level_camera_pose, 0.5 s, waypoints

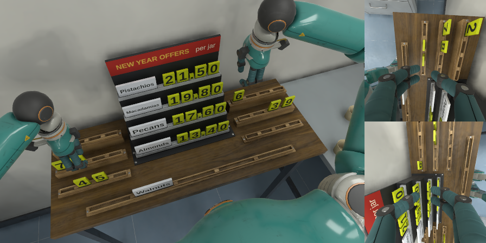R 164 506 500, -7 97 25, 30 25 -92, 21, tips 0 -20 145, 12 19 147, -12 18 146. L -319 610 290, 0 100 0, -29 0 96, 21, tips 0 20 146, 12 -18 146, -12 -18 146. Base. Camera 803, -3 83 55, 100 4 0
R541626375493597525530525408021t500500500i500500500m500500500 L420653323500600500471500596021t500500500i500500500m500500500 B500500500

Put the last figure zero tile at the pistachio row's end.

R542627374494597523530524408022 L420653322500600500471500596022i500499500 B499501500
